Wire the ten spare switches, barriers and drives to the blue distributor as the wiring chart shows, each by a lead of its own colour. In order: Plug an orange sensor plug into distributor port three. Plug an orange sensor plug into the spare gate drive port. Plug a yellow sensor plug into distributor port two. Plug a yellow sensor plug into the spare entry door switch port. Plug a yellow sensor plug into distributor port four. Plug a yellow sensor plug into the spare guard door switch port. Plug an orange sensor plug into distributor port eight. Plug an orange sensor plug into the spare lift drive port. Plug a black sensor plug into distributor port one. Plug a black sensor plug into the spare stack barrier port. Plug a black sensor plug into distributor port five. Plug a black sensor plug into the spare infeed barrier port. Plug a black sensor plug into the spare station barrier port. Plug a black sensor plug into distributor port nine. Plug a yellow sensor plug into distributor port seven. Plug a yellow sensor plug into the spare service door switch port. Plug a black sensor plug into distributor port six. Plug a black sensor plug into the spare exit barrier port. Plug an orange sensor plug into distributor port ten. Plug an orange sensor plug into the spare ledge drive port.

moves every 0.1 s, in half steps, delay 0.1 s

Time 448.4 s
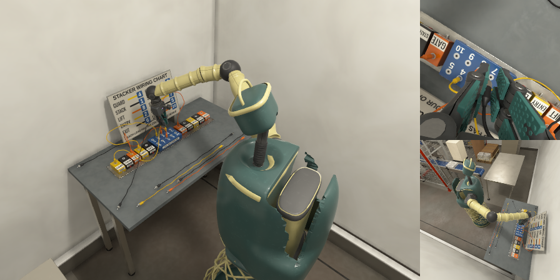C539 R424788650513599507450512414013e527687629

R437562515517524549500e513518512
R448578511520516543500e500520508
R461578510518510536500
R475562506514506526500
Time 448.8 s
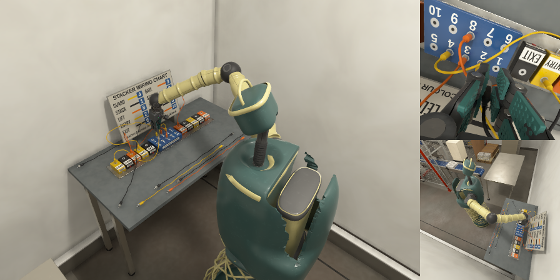C539 R411801653483597519435503424013e528690631

R484540502509502517500
R492520500506502508500
hold
hold
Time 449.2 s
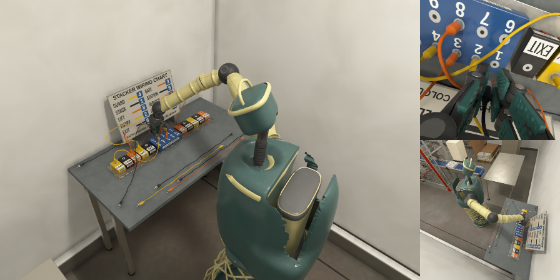C539 R408809654474593525432500426013e525692631

hold
hold
hold
hold
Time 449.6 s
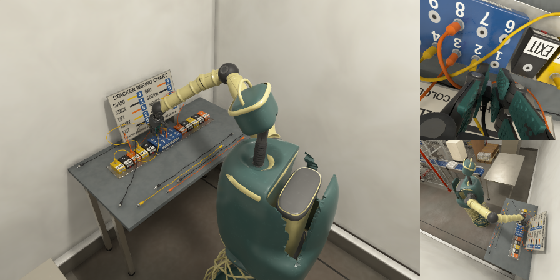C539 R408809654474593525432500426013e525691630

hold
hold
hold
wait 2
R494520495
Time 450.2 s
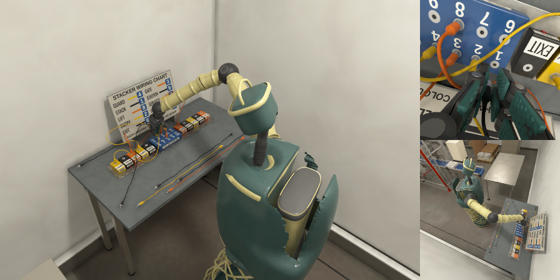C539 R408809654474593525432500426013e525692630

R488542492e477526501
R489546495
R496538499
R501526499
